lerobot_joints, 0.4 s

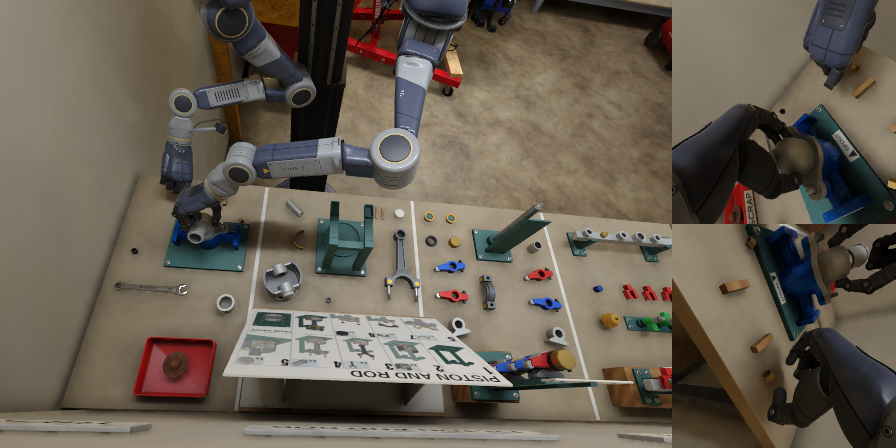R joints 60 -30 6 119 41 -66 -101, 256 -369 885, 13 -40 -91, 95 32 0, 20, tips 17 23 107, 17 71 108, 7 44 74, -10 40 66, -22 39 59. L joints -16 77 -101 69 66 -38 0, 398 -259 973, 25 -1 -97, 2 100 0, 44, tips 15 -15 124, 24 -74 125, 6 -73 125, -10 -43 56, -22 -42 51. Torso joints 695. Base. Camera 783 -20 1765, -46 10 -88, -3 99 13
{"right_j1.pos": 60.4, "right_j2.pos": -30.4, "right_j3.pos": 5.9, "right_j4.pos": 119.0, "right_j5.pos": 41.3, "right_j6.pos": -65.8, "right_j7.pos": -101.4, "right_grip.pos": 21, "right_thumb_x.pos": 16.5, "right_thumb_y.pos": 22.6, "right_thumb_z.pos": 106.7, "right_index_x.pos": 16.6, "right_index_y.pos": 71.3, "right_index_z.pos": 108.1, "right_middle_x.pos": 6.5, "right_middle_y.pos": 43.7, "right_middle_z.pos": 74.1, "right_ring_x.pos": -9.9, "right_ring_y.pos": 40.4, "right_ring_z.pos": 65.9, "right_little_x.pos": -21.7, "right_little_y.pos": 39.3, "right_little_z.pos": 59.4, "left_j1.pos": -15.9, "left_j2.pos": 77.0, "left_j3.pos": -101.0, "left_j4.pos": 69.1, "left_j5.pos": 66.0, "left_j6.pos": -37.7, "left_j7.pos": 0.1, "left_grip.pos": 46, "left_thumb_x.pos": 15.2, "left_thumb_y.pos": -14.8, "left_thumb_z.pos": 124.4, "left_index_x.pos": 23.8, "left_index_y.pos": -74.1, "left_index_z.pos": 125.4, "left_middle_x.pos": 6.2, "left_middle_y.pos": -73.0, "left_middle_z.pos": 124.9, "left_ring_x.pos": -10.0, "left_ring_y.pos": -43.3, "left_ring_z.pos": 55.7, "left_little_x.pos": -21.9, "left_little_y.pos": -41.8, "left_little_z.pos": 50.6, "t1.pos": 694.8, "forward.pos": 0.0, "left.pos": 0.0, "turn_left.pos": 0.0}

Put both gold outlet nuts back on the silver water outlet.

{"right_j1.pos": 60.4, "right_j2.pos": -30.4, "right_j3.pos": 5.9, "right_j4.pos": 119.0, "right_j5.pos": 41.3, "right_j6.pos": -65.8, "right_j7.pos": -101.4, "right_grip.pos": 21, "right_thumb_x.pos": 16.5, "right_thumb_y.pos": 22.7, "right_thumb_z.pos": 106.7, "right_index_x.pos": 16.4, "right_index_y.pos": 71.9, "right_index_z.pos": 108.0, "right_middle_x.pos": 6.6, "right_middle_y.pos": 43.7, "right_middle_z.pos": 74.2, "right_ring_x.pos": -9.9, "right_ring_y.pos": 40.4, "right_ring_z.pos": 66.0, "right_little_x.pos": -21.3, "right_little_y.pos": 39.4, "right_little_z.pos": 59.3, "left_j1.pos": -15.9, "left_j2.pos": 76.8, "left_j3.pos": -101.0, "left_j4.pos": 68.9, "left_j5.pos": 66.0, "left_j6.pos": -37.6, "left_j7.pos": -0.1, "left_grip.pos": 49, "left_thumb_x.pos": 15.0, "left_thumb_y.pos": -12.5, "left_thumb_z.pos": 124.5, "left_index_x.pos": 24.0, "left_index_y.pos": -76.8, "left_index_z.pos": 125.5, "left_middle_x.pos": 6.1, "left_middle_y.pos": -75.4, "left_middle_z.pos": 125.0, "left_ring_x.pos": -10.3, "left_ring_y.pos": -42.7, "left_ring_z.pos": 55.7, "left_little_x.pos": -21.6, "left_little_y.pos": -41.8, "left_little_z.pos": 50.6, "t1.pos": 694.8, "forward.pos": 0.0, "left.pos": 0.1, "turn_left.pos": 0.0}
